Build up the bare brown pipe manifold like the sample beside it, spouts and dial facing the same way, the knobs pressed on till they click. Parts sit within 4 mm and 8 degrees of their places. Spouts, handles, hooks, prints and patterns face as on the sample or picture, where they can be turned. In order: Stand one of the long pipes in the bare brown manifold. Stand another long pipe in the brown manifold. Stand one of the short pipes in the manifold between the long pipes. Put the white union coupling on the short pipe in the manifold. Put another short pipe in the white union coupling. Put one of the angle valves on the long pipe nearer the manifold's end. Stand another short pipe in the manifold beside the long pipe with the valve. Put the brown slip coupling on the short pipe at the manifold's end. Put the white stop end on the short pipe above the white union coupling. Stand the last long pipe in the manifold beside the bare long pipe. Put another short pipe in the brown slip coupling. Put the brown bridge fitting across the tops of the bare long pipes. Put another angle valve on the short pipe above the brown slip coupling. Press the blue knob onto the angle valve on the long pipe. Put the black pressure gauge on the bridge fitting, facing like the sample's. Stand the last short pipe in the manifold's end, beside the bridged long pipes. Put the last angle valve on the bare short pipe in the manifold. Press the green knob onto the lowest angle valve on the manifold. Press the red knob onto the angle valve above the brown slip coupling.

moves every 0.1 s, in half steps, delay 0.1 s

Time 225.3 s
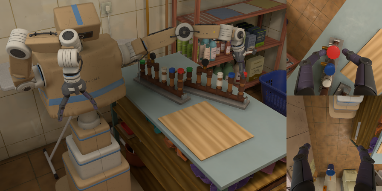C532 R429675508500600500587500549126t500426646i500574647e379611531 L628705630528596494468503405043t500530645i500470647e546643635

L496494501
L496482501
L494472501
L493472505496500499500t500501501
L493478507492502499500
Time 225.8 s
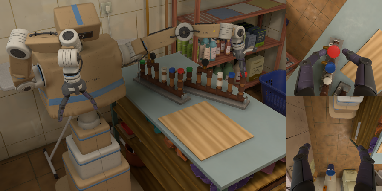C532 R429675508500600500587500549126t500426646i500574647e379611531 L628701630528596493468503405044t500530646i500470647e546643634

L495488505494502499500
L495494503
hold
hold
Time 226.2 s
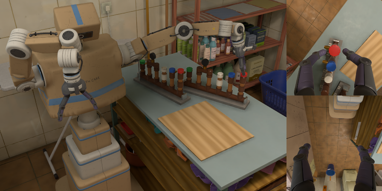C532 R429675508500600500587500549126t500426646i500574647e379611531 L628699630528595490467500406045t500531646i500470647e545642636

hold
hold
L494496501
L494494501
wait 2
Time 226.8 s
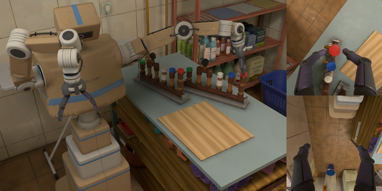C532 R429675508500600500587500549126t500426646i500574647e379611531 L628699630528595490467500406045t500531646i500470647e545642636

hold
Lt500494500i500505500
hold
Lt500494500i500505500
Lt500494500i500505500
Lt500494500i500505500
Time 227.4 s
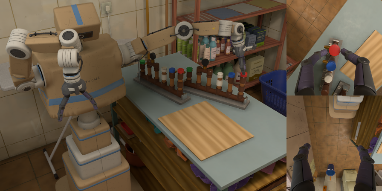C532 R429675508500600500587500549126t500426646i500574647e379611531 L628699630528595490467500406034t500525646i500474647e545642636

Lt500494500i500505500
Lt500494500i500505500
Lt500494500i500505500
Lt500494500i500505500
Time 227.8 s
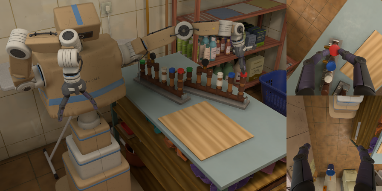C532 R429675508500600500587500549126t500426646i500574647e379611531 L628699630528595490467500406021t500517646i500480647e545642636

Lt500494500i500505500
Lt500494500i500505500
Lt500494500i500505500
Lt500495500i500505500
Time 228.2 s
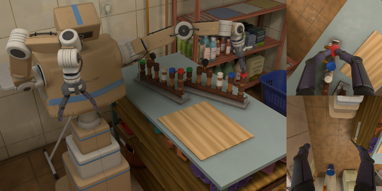C532 R429675508500600500587500549126t500426646i500574647e379611531 L628699630528595490467500406007t500510646i500486647e545642636

Li500505500
Li500505500
Li500505500
Lt500495497i500507497
Lt500481490i500526485
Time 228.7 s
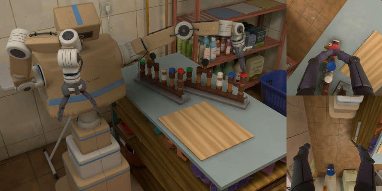C532 R429675508500600500587500549126t500426646i500574647e379611531 L628699630528595490467500406000t500506647i500492647e545642636

Lt500486492i500520489
L494502501t500493497i500510496
L494514501t500499499i500503499
L494522499i500503498
L494530499t500483490i500526485
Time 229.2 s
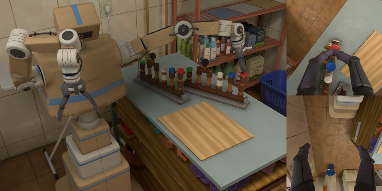C532 R429675508500600500587500549126t500426646i500574647e379611531 L628700630529595490467500406000t500504645i500492646e545641637

Lt500470477i500544464
L497522504t500463468i500552449
hold
Lt500464470i500551451
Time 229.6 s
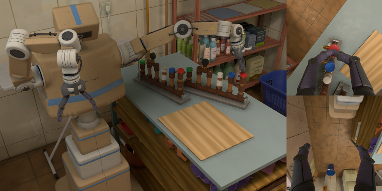C532 R429675507500600500587500549126t500426646i500574647e379611531 L628700630530595490467500406000t500501643i500492644e545641637

L497520504t500503503i500501502
hold
hold
hold
L499502504500500502500
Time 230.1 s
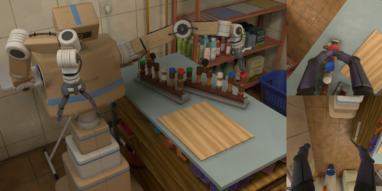C532 R429675508500600500587500549126t500426646i500574647e379611531 L627700630530595490467500406000t500503644i500492645e545641637

L499500506
L499484504t500491496i500515494
L495466503t500475484i500536475
L494468501t500462469i500550452
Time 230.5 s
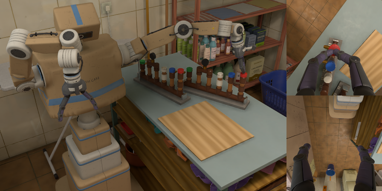C532 R429675508500600500587500549126t500426646i500574647e379611531 L628699630529595490467500406000t500504646i500492646e545641636

Lt500462466i500551447
L494494501500498500500t500463468i500551448
hold
hold
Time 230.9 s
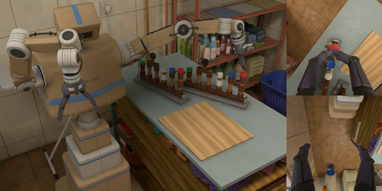C532 R429675508500600500587500549126t500426646i500574647e379611531 L628695630529595490467500406000t500501644i500492646e545640636

hold
Lt500468474i500547456
L492486501t500474479i500542464
L490466499t500498494i500517487
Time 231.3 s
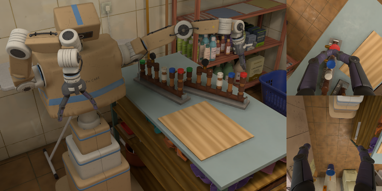C532 R429675508500600500587500549126t500426646i500574647e379611531 L628695630528595490467500405000t500501644i500492646e545641636

L475452489t500529502i500481501
L447452473t500538502i500465502
L425460461
L411472455i500479501
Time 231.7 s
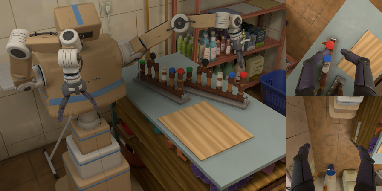C532 R429675508500600500587500549126t500426646i500574647e379611531 L621686626529595490467500405043t500532646i500472647e540632636

L413484458t500504500i500493500
L415490458e469468536
L427492462t500499500
L445494472i500501500
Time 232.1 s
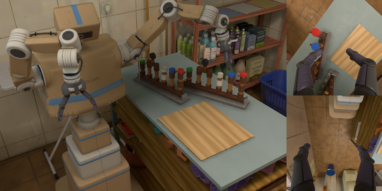C532 R429675508500600500587500549126t500426646i500574647e379611531 L603683616530595490467500405064t500541645i500460647e530619645

L466496483
L483498494t500499501
hold
Lt500499501i500501500
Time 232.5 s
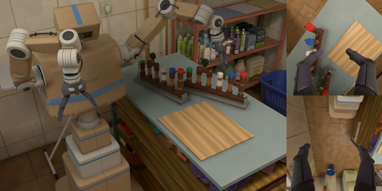C532 R429675508500600500587500549126t500426646i500574647e379611531 L597683613529595490467500405062t500540646i500461647e527617648

Lt500499500
hold
hold
L498496500
hold
